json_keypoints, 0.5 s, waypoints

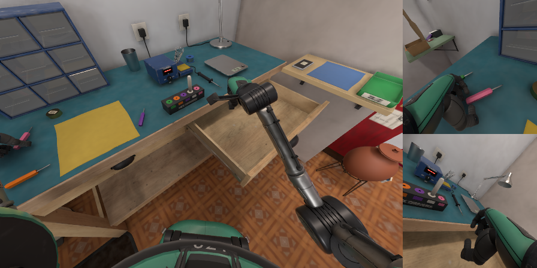R 579 -61 945, 42 5 -91, 90 12 42, 16, tips 18 25 107, 17 68 108, 6 43 74, -10 40 66, -21 39 59. L 336 668 884, 34 10 -94, 28 -96 0, 15, tips 17 -25 106, 18 -69 108, 6 -43 75, -10 -40 66, -22 -39 59. Base. Head 5 44. Camera 141 7 1274, 61 6 -79, 9 -100 -1
{"right": {"points": [528.5, -66.9, 1053.6, 562.5, -63.0, 937.1, 594.7, -58.8, 952.2], "thumb": [17.5, 25.0, 106.6], "index": [17.3, 68.5, 107.6], "middle": [6.5, 43.3, 74.2], "ring": [-9.6, 40.0, 65.8], "little": [-20.9, 39.4, 59.1]}, "left": {"points": [296.1, 655.9, 996.1, 341.4, 650.9, 883.7, 331.4, 684.9, 883.7], "thumb": [17.1, -25.4, 106.4], "index": [17.6, -68.5, 107.6], "middle": [6.1, -43.1, 74.7], "ring": [-9.9, -40.1, 66.3], "little": [-21.6, -39.2, 59.1]}, "base": [0.0, 0.0, 0.000], "head": [0.088, 0.769]}

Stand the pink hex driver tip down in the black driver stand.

{"right": {"points": [528.4, -66.9, 1053.5, 562.6, -63.0, 937.2, 594.6, -58.7, 952.2], "index": [17.3, 68.0, 107.5], "middle": [6.5, 43.3, 74.3], "ring": [-9.7, 40.5, 65.7], "little": [-20.6, 39.4, 59.1]}, "left": {"points": [296.6, 656.1, 988.3, 342.0, 651.1, 875.9, 332.0, 685.1, 875.9], "thumb": [17.1, -25.2, 106.5], "index": [17.6, -68.6, 107.7], "middle": [5.9, -42.9, 74.3], "ring": [-9.9, -40.3, 66.3], "little": [-20.8, -39.0, 59.7]}}
